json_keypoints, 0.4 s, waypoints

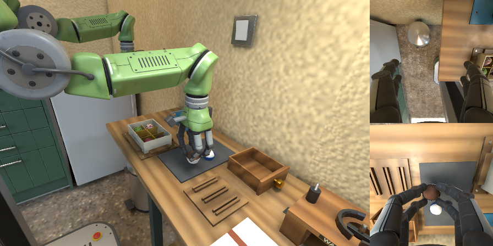R 444 -229 66, 0 0 -100, 0 100 0, 16, tips 18 -15 146, 18 17 146, -18 16 146, -18 -17 146. L 445 277 157, 0 -1 -100, 0 -100 1, 126, tips 18 74 147, 18 -74 147, -18 -74 147, -18 74 147. Base. Camera 161 -583 388, 51 73 -45, 83 -56 3
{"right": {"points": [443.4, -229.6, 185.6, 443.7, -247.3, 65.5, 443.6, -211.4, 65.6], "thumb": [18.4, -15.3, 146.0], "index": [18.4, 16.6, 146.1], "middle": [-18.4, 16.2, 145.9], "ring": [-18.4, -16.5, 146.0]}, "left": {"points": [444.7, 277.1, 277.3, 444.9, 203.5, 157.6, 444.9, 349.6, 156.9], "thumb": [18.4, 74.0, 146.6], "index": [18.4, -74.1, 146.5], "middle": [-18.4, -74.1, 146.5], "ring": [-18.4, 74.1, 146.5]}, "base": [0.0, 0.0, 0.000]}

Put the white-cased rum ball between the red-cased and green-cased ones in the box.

{"right": {"points": [422.9, -152.5, 218.3, 420.5, -162.6, 98.3, 420.5, -141.7, 98.3], "thumb": [18.4, -13.9, 145.1], "index": [18.4, 12.6, 144.7], "middle": [-18.4, 12.7, 144.5], "ring": [-18.4, -12.4, 144.6]}, "left": {"points": [444.3, 277.5, 277.4, 444.5, 203.8, 157.7, 444.5, 349.9, 157.0]}, "base": [0.1, 0.0, 0.000]}
